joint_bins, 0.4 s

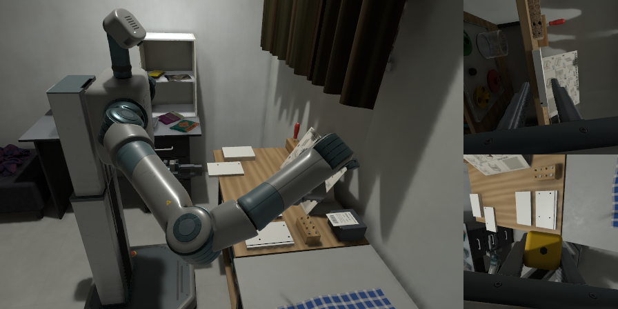R joints 64 63 -39 90 -71 103 -142, 572 -407 393, 0 54 -84, -14 -83 -54, 42. L joints -44 7 7 102 0 31 -80, 329 338 9, 100 1 0, 0 0 100, 40. Torso joints 753. Base. Camera 263 -1051 909, 15 86 -50, 99 -15 4

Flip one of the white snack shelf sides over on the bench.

128 128 128 128 128 128 128 63 141 129 127 127 127 116 128 80 128 128 128 128
